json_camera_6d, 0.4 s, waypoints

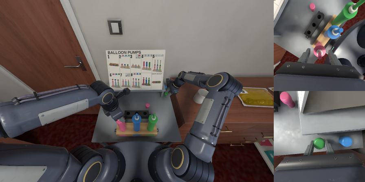R 268 27 869, -34 59 73, 1 -78 63, 36. L -92 129 525, 15 55 82, 52 66 -54, 62. Base. Camera 743, 0 -63 -78
{"right": {"position": [0.268, 0.027, 0.869], "rotation": [-0.940, -0.224, -0.256, 0.014, -0.777, 0.630], "gripper": 0.036}, "left": {"position": [-0.092, 0.129, 0.525], "rotation": [0.842, -0.505, 0.191, 0.520, 0.662, -0.541], "gripper": 0.062}, "base": [0.000, 0.000, 0.000]}

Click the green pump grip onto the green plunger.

{"right": {"position": [0.250, 0.051, 0.712], "rotation": [-0.925, -0.348, -0.150, 0.187, -0.763, 0.619], "gripper": 0.000}, "left": {"position": [0.016, 0.060, 0.618], "rotation": [0.663, -0.624, 0.414, 0.747, 0.511, -0.425], "gripper": 0.062}, "base": [0.000, 0.000, 0.000]}
